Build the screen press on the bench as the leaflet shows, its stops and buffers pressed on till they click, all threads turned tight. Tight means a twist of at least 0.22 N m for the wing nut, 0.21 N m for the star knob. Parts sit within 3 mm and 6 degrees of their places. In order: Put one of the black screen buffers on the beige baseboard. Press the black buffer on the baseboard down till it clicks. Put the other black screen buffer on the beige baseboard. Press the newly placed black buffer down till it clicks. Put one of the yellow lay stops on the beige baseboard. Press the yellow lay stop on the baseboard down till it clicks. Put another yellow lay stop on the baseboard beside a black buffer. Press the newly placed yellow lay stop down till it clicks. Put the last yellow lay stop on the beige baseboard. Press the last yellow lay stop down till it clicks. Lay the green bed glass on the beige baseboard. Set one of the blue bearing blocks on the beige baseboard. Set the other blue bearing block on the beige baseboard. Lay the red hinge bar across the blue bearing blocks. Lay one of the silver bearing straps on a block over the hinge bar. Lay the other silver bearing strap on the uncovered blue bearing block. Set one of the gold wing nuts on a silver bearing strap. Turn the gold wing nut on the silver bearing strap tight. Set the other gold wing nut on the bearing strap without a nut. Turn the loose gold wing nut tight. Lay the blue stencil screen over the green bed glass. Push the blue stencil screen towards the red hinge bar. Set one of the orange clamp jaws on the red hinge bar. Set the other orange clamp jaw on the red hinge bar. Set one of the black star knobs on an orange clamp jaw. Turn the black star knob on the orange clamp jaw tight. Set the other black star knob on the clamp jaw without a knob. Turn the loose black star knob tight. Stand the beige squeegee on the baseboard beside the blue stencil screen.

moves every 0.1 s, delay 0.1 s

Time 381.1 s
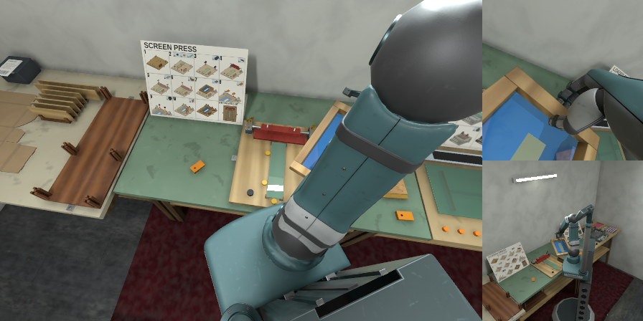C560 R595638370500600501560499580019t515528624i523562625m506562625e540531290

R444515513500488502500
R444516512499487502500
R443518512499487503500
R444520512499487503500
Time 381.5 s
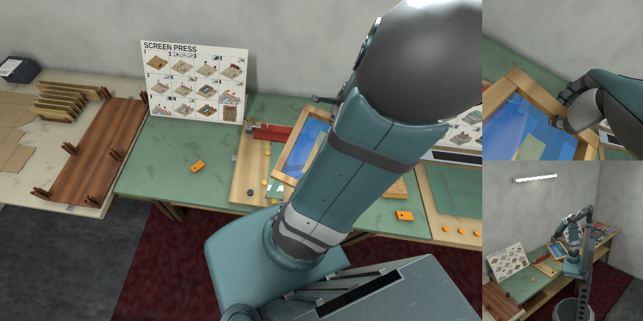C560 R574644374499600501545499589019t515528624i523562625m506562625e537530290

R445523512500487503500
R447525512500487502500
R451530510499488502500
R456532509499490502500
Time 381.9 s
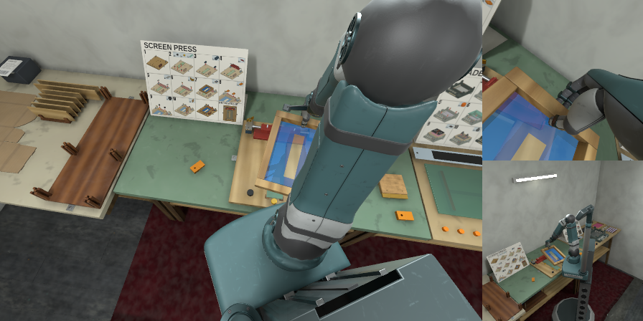C560 R553652378498600501529500596019t515528624i523562625m506562625e536532297

R468531506499493502500
R480526504499496502500
R490516501
hold
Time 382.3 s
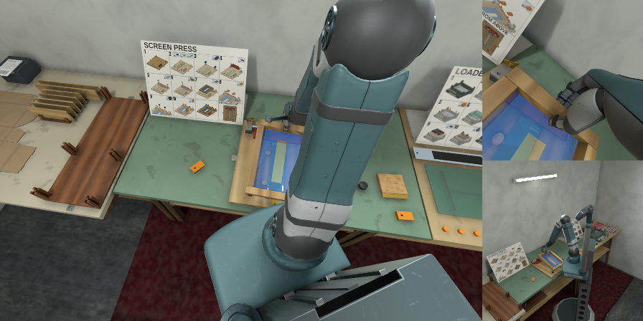C560 R541664381496600501519500598019t515528624i523562625m506562625e535536309

R498501500
hold
hold
hold
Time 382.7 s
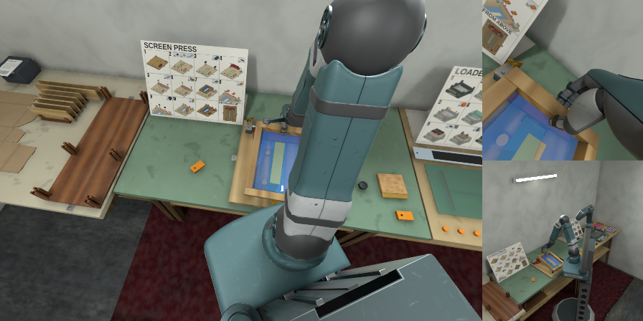C560 R539666381496600501518500598019t515528624i523562625m506562625e535536311

hold
R500500501499499500500
hold
hold
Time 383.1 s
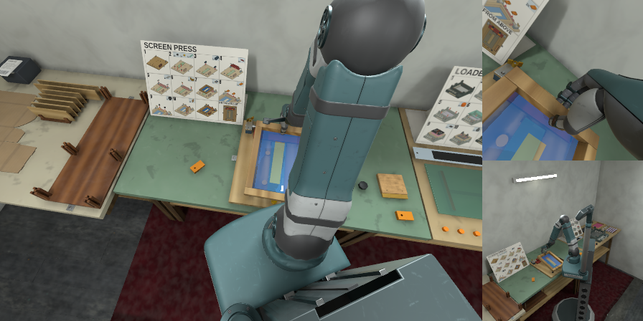C560 R539666381496600501518500598019t515528624i523562625m506562625e535536311

hold
R500505500
R501510501498499500500
R501516501
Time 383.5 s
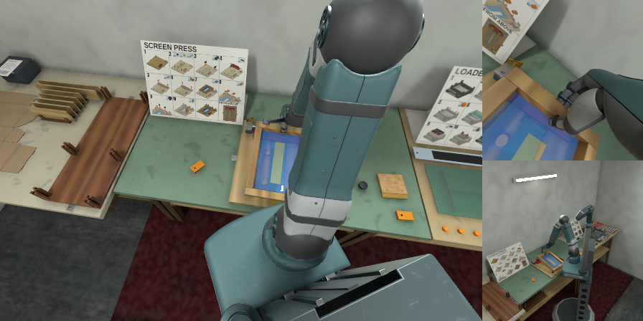C560 R539667382496600501518500598019t515528624i523562625m506562625e535537312

R500519500499499500500
R500521499
R500521499i498485495m500488495
R500522500
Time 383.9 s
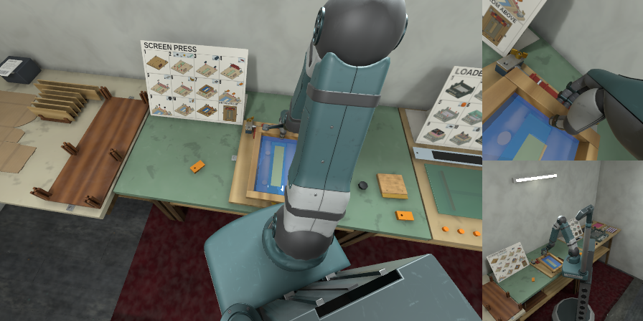C560 R540675382497600500517500599018t515529624i523562626m506563626e536541319

R499521500
R499516500
R500511500
R500507499
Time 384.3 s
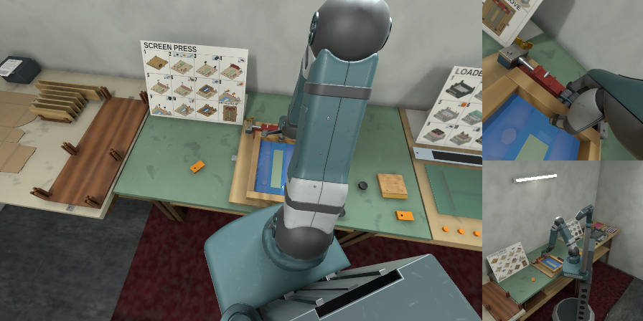C560 R540681382497600500517500599018t515531624i524563626m507563626e537546326

hold
R499506500
hold
R499507500499500500500t502523492i498487496m499490496
Rt501508498i499495499m500497499
